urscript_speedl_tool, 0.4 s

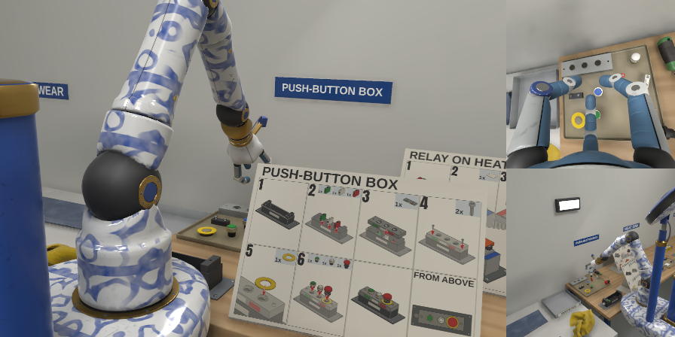R 3 295 1208, 19 72 67, 46 54 -71, 31, tips 0 -24 146, 21 12 147, -20 12 147. Base. Camera 468, 1 23 97, 100 -3 0

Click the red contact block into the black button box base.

speedl(in_tool([0.076, 0.036, 0.100, -0.44, -0.50, -0.11]), a=5)
rq_move(198)
set_thumb([0.000, 0.000, 0.000])
set_index([0.000, 0.000, 0.000])
set_middle([0.000, 0.000, 0.000])
set_base([0.000, 0.000, 0.000])
